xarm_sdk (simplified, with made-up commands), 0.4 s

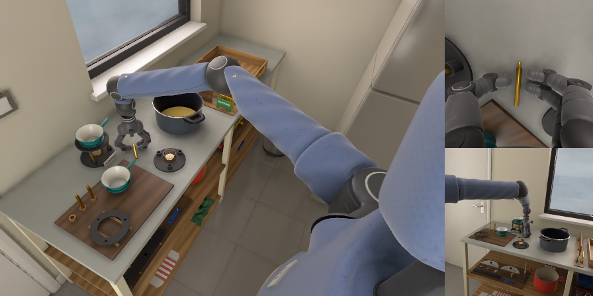R 983 -334 868, 1 0 -100, -54 -84 0, 23, tips 0 -23 159, 15 23 160, -15 22 160. Base. Camera 178 181 1825, 36 -59 -72, -80 -59 8
arm.set_servo_cartesian([982.8, -334.1, 868.5, -179.8, -0.4, -32.7])
arm.set_gripper_position(131)
arm.move_thumb(0.0, -23.5, 158.6)
arm.move_index(15.2, 22.5, 159.9)
arm.move_middle(-15.2, 22.4, 160.0)
base.move(0.0, 0.0, 0.0)

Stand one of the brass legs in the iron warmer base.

arm.set_servo_cartesian([982.9, -334.0, 861.2, -179.8, -0.5, -32.7])
arm.set_gripper_position(130)
arm.move_thumb(0.0, -23.8, 158.6)
arm.move_index(15.2, 21.5, 159.8)
arm.move_middle(-15.2, 22.8, 160.2)
